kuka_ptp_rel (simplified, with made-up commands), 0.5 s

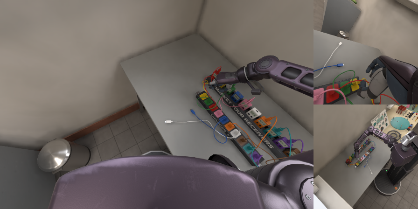R joints 80 72 -104 93 126 -47 -72, 443 -283 937, 1 3 -100, 32 95 4, 14, tips 14 21 91, 14 58 92, 6 37 63, -8 34 55, -18 33 50. Torso joints 733. Base. Head 0 63. Camera 114 -3 1434, 45 0 -89, 0 -100 0

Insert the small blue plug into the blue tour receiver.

PTP_REL {A1 -5.79, A2 -16.79, A3 -1.58, A4 -6.36, A5 -2.55, A6 -13.72, A7 -25.93}
GRIP(13.5)
